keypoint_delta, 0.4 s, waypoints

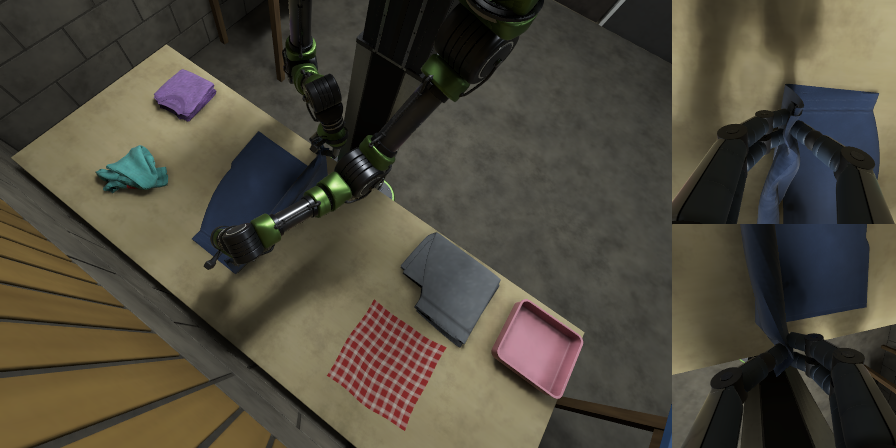R 32 878 571, -20 97 13, -76 -24 60, 0, tips 0 -4 144, 12 11 146, -12 10 146. L -222 956 246, -6 100 -7, -81 0 59, 0, tips 0 15 143, 12 -2 147, -12 -2 146. Base. Camera 1113, 8 93 35, 100 -8 0

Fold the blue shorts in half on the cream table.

R477498522469492511474487514t500522487i500481491m500481491 L484500518490498495490499495t500480491i500518490m500517491 B500500500
